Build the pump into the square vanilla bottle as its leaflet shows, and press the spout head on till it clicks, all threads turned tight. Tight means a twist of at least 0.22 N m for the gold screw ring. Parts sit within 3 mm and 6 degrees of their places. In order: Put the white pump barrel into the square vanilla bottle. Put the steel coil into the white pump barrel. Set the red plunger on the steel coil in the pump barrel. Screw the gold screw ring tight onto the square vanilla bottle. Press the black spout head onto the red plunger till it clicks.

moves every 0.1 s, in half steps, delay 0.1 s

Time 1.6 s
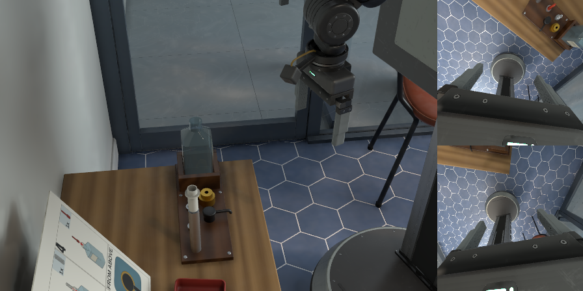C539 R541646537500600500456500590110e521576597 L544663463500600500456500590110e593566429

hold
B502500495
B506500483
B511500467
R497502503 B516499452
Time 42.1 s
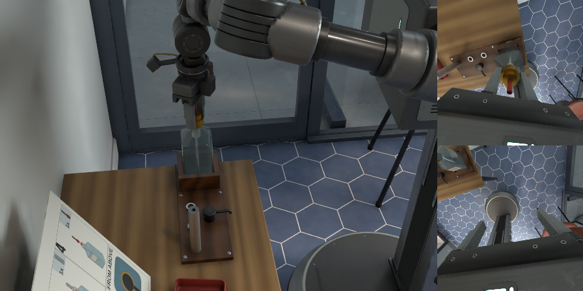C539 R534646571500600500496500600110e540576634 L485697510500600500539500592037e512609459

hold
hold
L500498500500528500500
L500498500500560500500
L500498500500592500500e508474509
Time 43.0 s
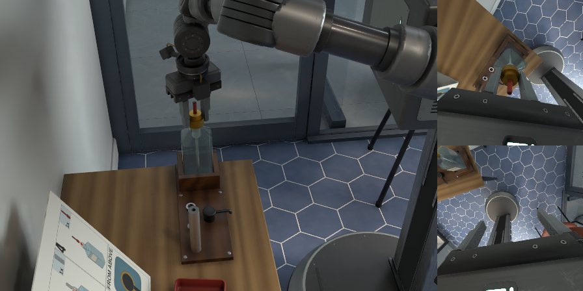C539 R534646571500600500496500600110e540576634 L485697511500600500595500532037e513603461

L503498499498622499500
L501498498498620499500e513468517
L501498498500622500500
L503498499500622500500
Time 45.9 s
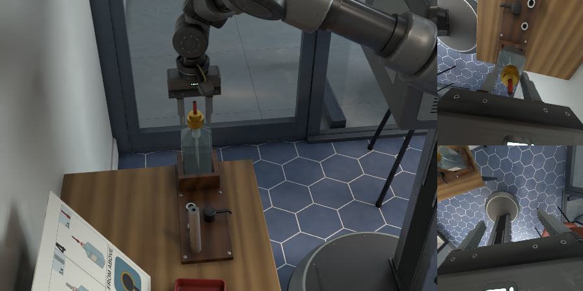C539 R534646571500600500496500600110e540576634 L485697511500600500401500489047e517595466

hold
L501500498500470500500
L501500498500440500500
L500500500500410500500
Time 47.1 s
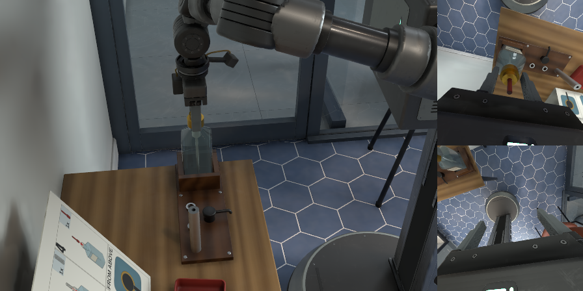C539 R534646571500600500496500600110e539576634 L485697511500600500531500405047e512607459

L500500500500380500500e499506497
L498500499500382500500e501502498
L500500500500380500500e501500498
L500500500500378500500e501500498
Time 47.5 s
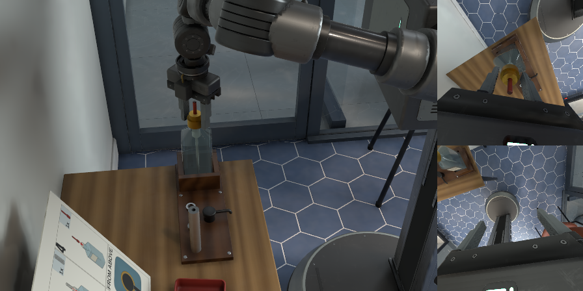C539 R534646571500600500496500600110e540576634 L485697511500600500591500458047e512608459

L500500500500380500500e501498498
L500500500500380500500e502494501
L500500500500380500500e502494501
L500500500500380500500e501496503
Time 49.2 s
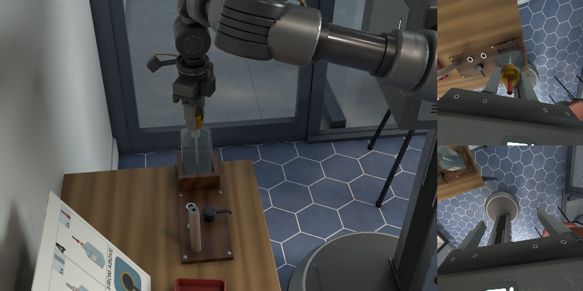C539 R534646571500600500496500600110e540576634 L485697511499600500539500592037e511610458

L503500499500562500500
L500500500500592500500e508474509
L500500500498608499500
L501500498498616499500
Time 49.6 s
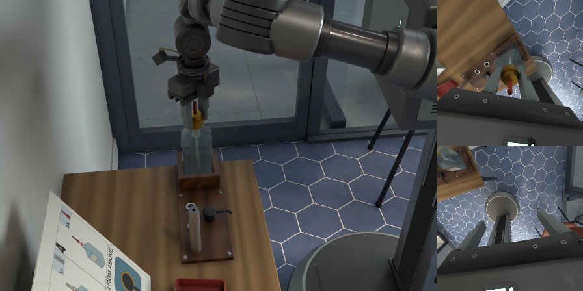C539 R534646571500600500496500600110e540576634 L485697511499600500581500559037e513606460

L501500498498620499500
L501500498498620499500e510472516
L501500498497620501500
L501500498500620500500
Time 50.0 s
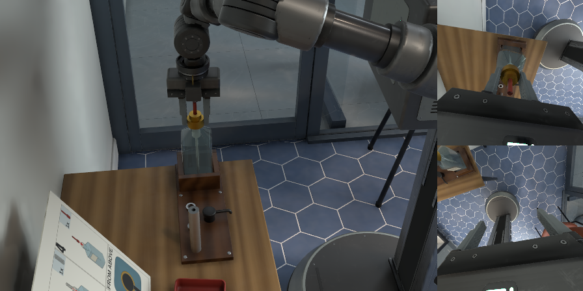C539 R534646571500600500496500600110e539576634 L485698511499600500598501480037e514601462

L501500498500620500500e512472516
L500500500498622499500
L501500498497622501500e510480516
L501500498497620501500
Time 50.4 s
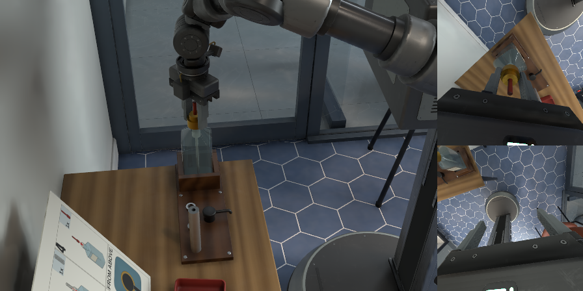C539 R534646571500600500496500600110e539576634 L485698511499600500552500415037e516596465

L501500498498618499500e502498501
L501500498498620499500e497506497
L501500498498622499500
L501500498498622499500e500502500
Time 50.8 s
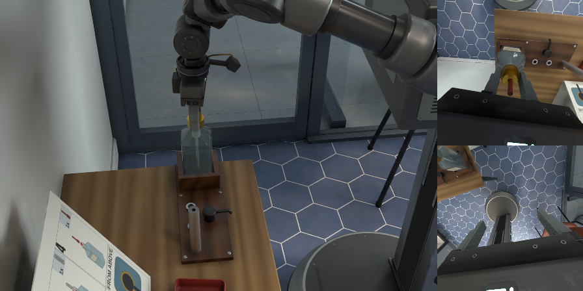C539 R534646571500600500496500600110e539576634 L485698511499600500474500404037e517596465

L501500498497620501500
L501500498497620501500e500502500
L499500497497620501500e498502499
L499500497497620501500
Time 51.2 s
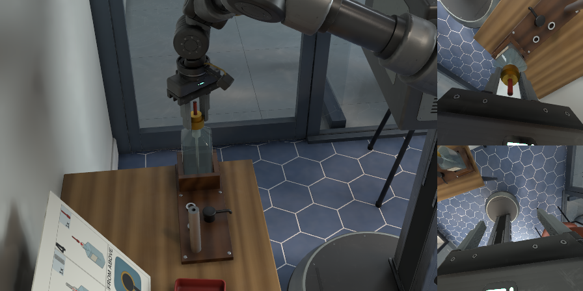C539 R534646571500600500496500600110e540576634 L485698511499600500412500453037e517596465

L499500497497618501500e499502502
L501500498497598501500
L500500500500576500500
L500500500500550500500
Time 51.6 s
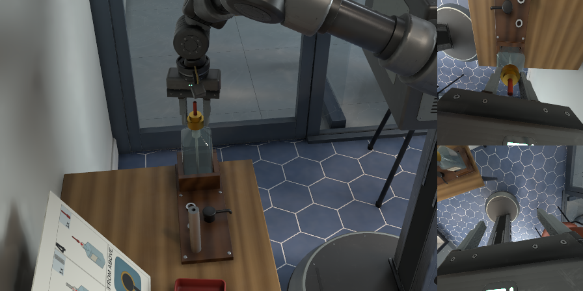C539 R534646571500600500496500600110e540576634 L485698511500600500402500519037e517595465

L500500500500532500500e499502497
L500500500499522502500
L500500500499520502500e496508492
L500500500499520502500
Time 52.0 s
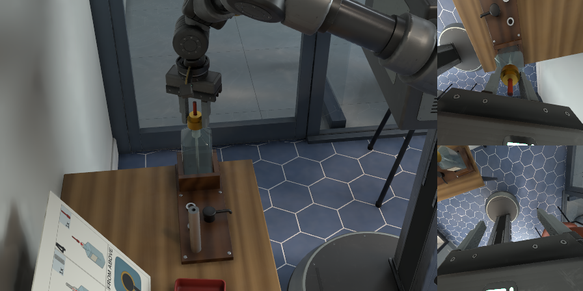C539 R534646571500600500496500600110e540576634 L485698511500600500407500538037e517596465

L500500500500520500500
L499500497500520500500
L501500498500520500500
L500500500499520502500
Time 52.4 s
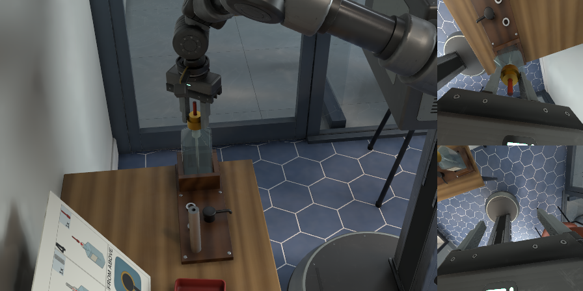C539 R534646571500600500496500600110e540576634 L485698511500600500413500550037e517596465

L500500500499522502500
L500500500500522500500
L500500500500520500500e497504495
L500500500500516500500
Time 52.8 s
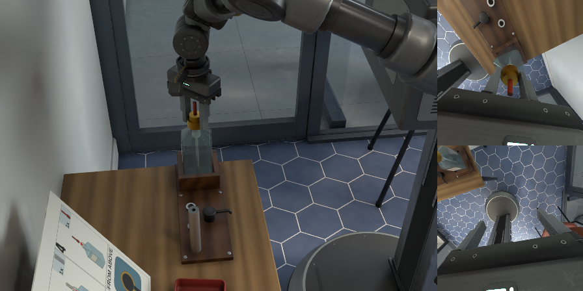C539 R534646571500600500496500600110e540576634 L485698511499600500421500561037e517596466

L500500500500512500500
L500500500500510500500
L501500498500508500500
L500500500500498500500
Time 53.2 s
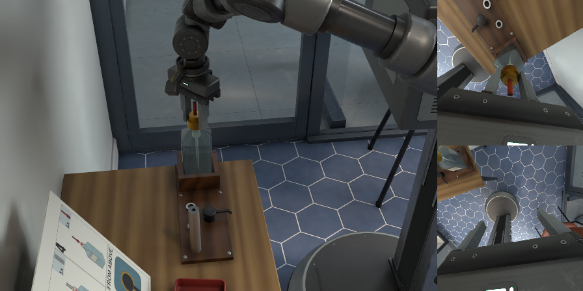C539 R534646571500600500496500600110e540576634 L485698511499600500424500566036e517596466

hold
hold
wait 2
L500500500500500500510
hold
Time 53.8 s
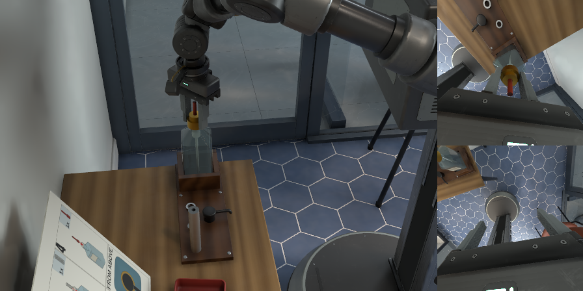C539 R534646571500600500496500600110e540576634 L485698511500600500423500564036e517596466

hold
hold
L500494500500500500491
L502476501
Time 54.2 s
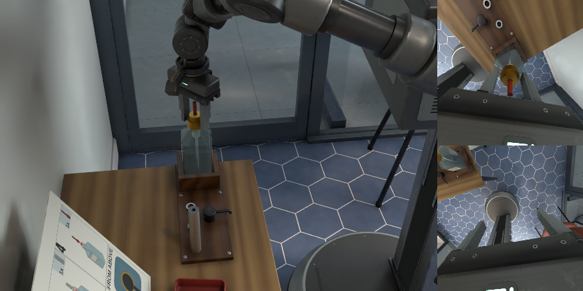C539 R534646571500600500496500600110e540576634 L485698511500600500423500564046e517596466

L503456499
L501434498500502500500
L501422496500504500500
L501418492500506500500
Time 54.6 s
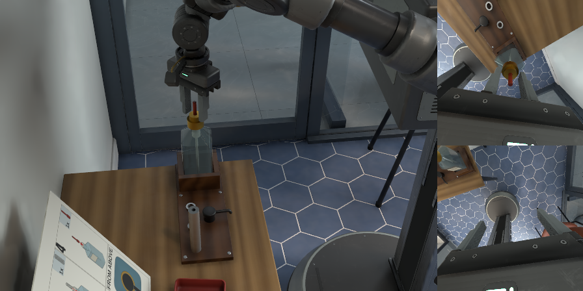C539 R534646571500600500496500600110e540576634 L485688510499600500424500565037e520588464

L505430485
L507454473500504500500
L508486463501504498500
L508520454501506498500
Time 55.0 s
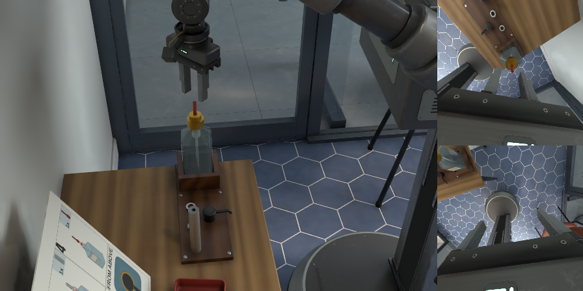C539 R534646571500600500496500600110e540576634 L486676507499600500426499567037e524582460

L510548449500506500500
L511572447500508500500
L513588445500510500500e472554449
L514598442498510499500e468566448
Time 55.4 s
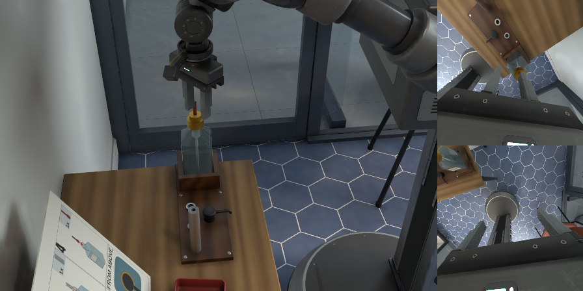C539 R534646571500600500496500600110e540576634 L487687497499600500430499571037e520588450

L512596443500510500500
L512598443500510500500e475574448
L513594447500508500500e479578449
L511588451500506500500
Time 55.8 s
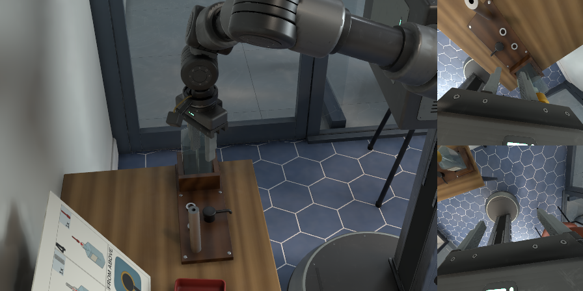C539 R534646571500600500496500600110e539576634 L490706486500600500435500576037e515602440

L509578459500506500500
L508566469
L505554477e493552475
L503542484e495550475
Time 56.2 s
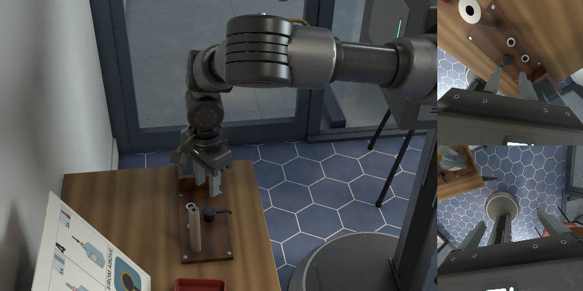C539 R534646571500600500496500600110e539576634 L491721478500600500437500578037e513613435

L504534489
L502524494
L501516498
L499510502
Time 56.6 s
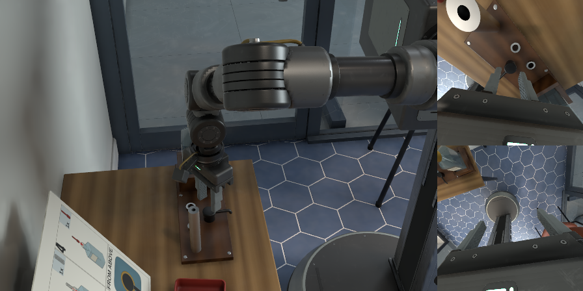C539 R534646570500600500496500600110e540576634 L492728476500600500437500578037e512619433

hold
L500502500
hold
hold
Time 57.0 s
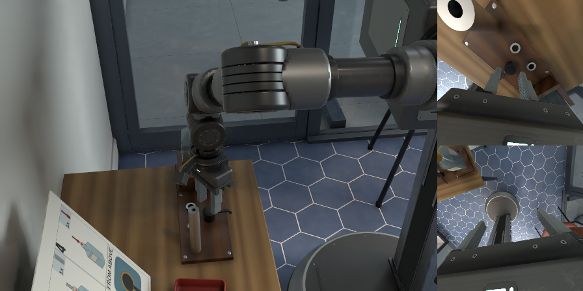C539 R534646571500600500496500600110e540576634 L492729476500600500437500578037e512620433

hold
L500512500
L500526500
L500532500
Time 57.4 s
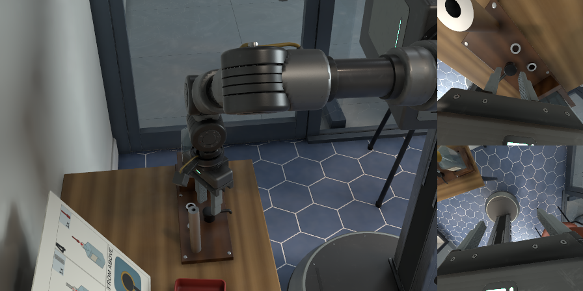C539 R534646571500600500496500600110e540576634 L492731476500600500437500578037e512621434

L500526500500500500482
L500516500
L500508500
hold
